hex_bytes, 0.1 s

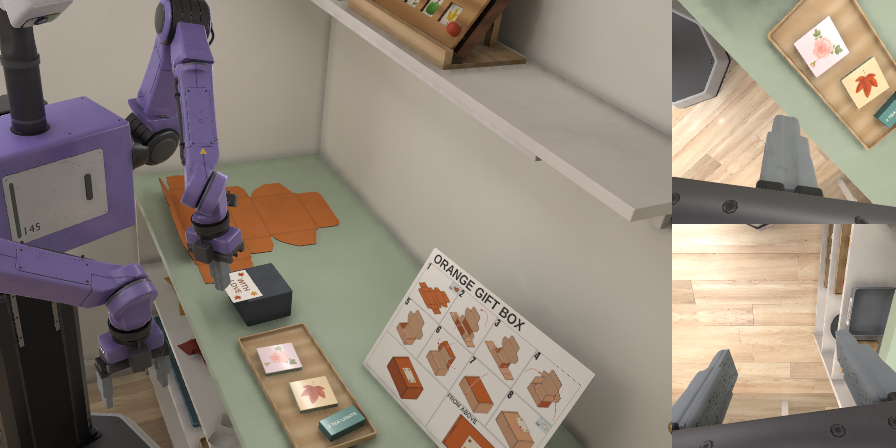R -263 927 906, 0 100 0, 82 0 58, 88. L -141 840 1112, 15 99 5, 88 -11 -46, 0. Base. Camera 1874, 5 53 85, 100 -9 0

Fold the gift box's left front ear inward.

8008008008008008001058067FF7FE800800800FFF802800847
